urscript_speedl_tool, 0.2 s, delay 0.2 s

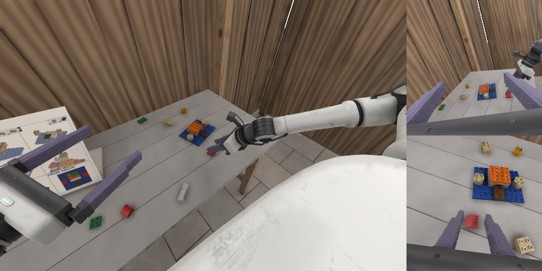R 48 502 426, -51 76 40, 62 0 79, 46. L -202 245 211, 39 14 91, 90 14 -41, 128. Base. Camera 560, 0 72 70, 100 0 0

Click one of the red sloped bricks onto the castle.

speedl(in_tool([-0.039, -0.005, 0.070, 0.00, 0.00, 0.00]), a=5) # right
rq_move(164) # right
speedl(in_tool([0.000, 0.000, 0.000, 0.00, 0.00, 0.00]), a=5) # left
rq_move(0) # left
set_base([0.000, 0.000, 0.00])
